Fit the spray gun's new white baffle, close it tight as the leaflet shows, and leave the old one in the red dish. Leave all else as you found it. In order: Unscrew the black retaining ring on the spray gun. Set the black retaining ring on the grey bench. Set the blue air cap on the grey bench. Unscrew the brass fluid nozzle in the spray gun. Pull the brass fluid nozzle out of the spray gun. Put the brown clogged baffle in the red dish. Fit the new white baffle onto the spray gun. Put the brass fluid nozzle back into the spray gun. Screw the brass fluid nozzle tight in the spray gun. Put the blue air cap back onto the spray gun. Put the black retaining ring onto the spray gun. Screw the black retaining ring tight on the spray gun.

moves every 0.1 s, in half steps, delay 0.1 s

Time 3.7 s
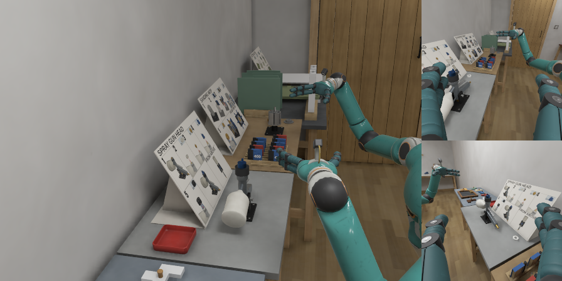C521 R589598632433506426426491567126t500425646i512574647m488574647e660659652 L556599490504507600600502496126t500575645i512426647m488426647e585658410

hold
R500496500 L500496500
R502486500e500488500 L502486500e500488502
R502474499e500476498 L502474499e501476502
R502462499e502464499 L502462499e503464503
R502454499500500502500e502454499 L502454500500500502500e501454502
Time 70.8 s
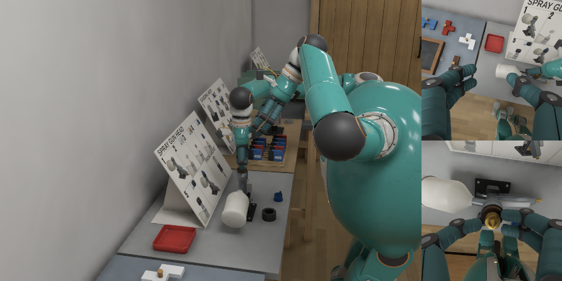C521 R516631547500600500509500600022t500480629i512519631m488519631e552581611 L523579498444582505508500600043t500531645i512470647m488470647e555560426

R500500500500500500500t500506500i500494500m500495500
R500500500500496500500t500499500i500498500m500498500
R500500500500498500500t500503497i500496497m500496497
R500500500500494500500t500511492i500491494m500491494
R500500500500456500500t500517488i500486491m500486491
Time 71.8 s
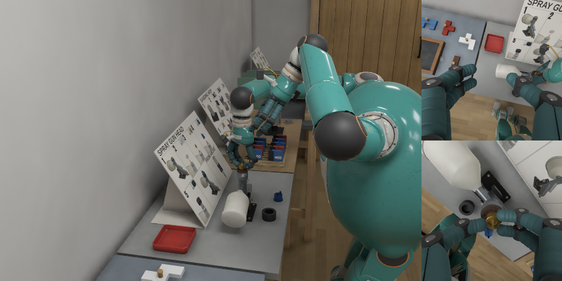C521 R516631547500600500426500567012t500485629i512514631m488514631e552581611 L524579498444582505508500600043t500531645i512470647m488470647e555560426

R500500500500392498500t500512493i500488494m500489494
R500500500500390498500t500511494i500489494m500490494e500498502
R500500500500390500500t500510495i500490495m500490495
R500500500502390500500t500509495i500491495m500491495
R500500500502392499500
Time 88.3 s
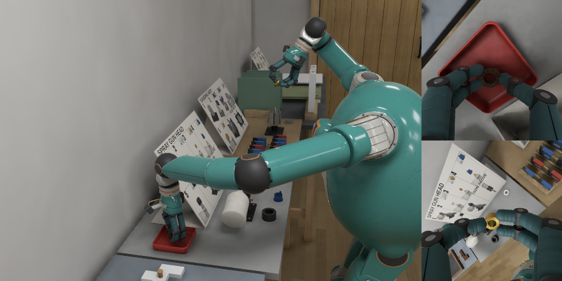C521 R553579609444583504575549544012t500484630i512513631m488514631e608554674 L461670509500600500450500586020t500518644i512480646m488481646e518596462

L500508500t500477490
L500506500i500520492
L500504500t500478490m500519493
L500504500t500479491i500519493m500518493
L500506500i500518493
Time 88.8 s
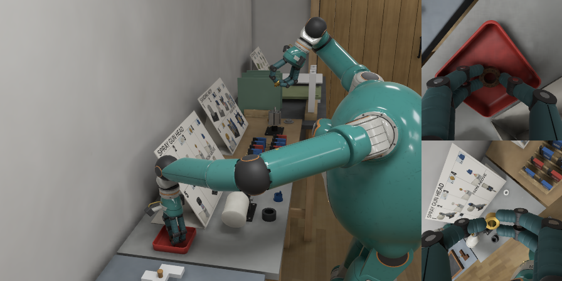C521 R553579609444583504575549544012t500484630i512513631m488514631e608554674 L461671509500600500450500586021t500519644i512481646m488481646e518597462

L500500500t500480491m500517493
Lm500517494
hold
hold
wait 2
Lt500485494i500513496m500513496
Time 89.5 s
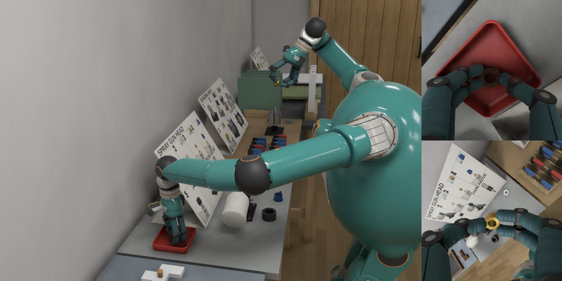C521 R553579609444583504575549544012t500484630i512513631m488514631e608554674 L461671509500600500450500586021t500519644i512481646m488481646e518597462

Lt500495499i500505499m500504499
Lt500501500i500499500m500499500
L500500500500498500500t500502500i500498500m500498500
Lt500502499i500497500m500497500
L500498500500500500500t500502500i500497500m500497500
L500488500t500502500i500497500m500497500
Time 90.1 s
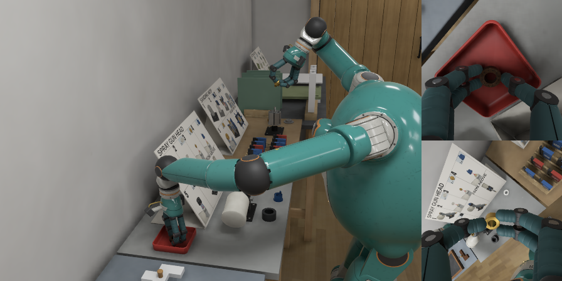C521 R553579609444583504575549544012t500484630i512513631m488514631e608554674 L461671509500600500449500586027t500522644i512478646m488478646e518597462

L500476500t500502500
L500462500t500503500m500498500
L502454500i500499500
L500456500t500502501
L500468500
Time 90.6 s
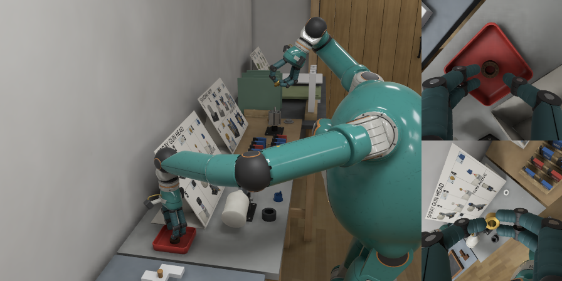C521 R553579609444583504575549544012t500484630i512513631m488514631e609554674 L461662509500600500449500586033t500526645i512475646m488475646e518592460

Rt500504499m500494496 L500484500t500501501
L500494500i500499500
hold
hold
Lt500503501i500497501m500497501
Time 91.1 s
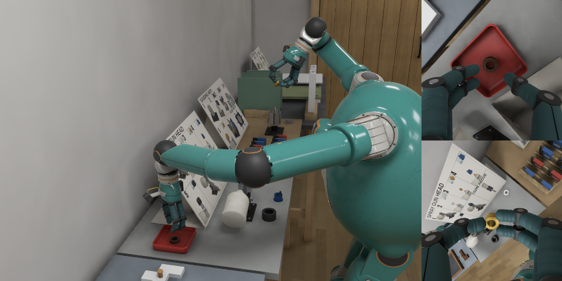C521 R553579609444583504575549544012t500484631i512513631m488513630e608554674 L461659509500600500449500586035t500527646i512474646m488475646e518591460

Lt500514504i500486504m500485504
Lt500529504i500469504m500468504
Lt500541500i500463501m500463501
Lt500532497i500466497m500466497
Li500479496m500479496
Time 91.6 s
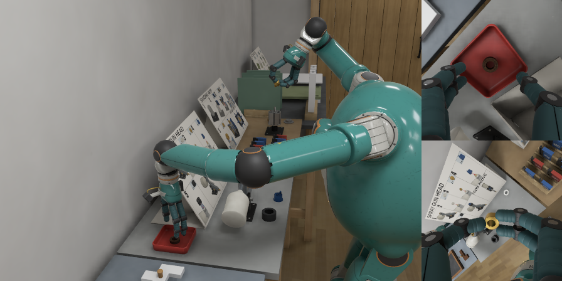C521 R553579609444583504575549544012t500484631i512513631m488513630e608554674 L461659509500600500449500586102t500561650i512441650m488441650e518591460

Lt500509497
Rt500506497m500495497
hold
L505490497t500492499i500508499m500508499
Rt500505497i500494496 L516470494500502500500t500488500i500511500m500512500
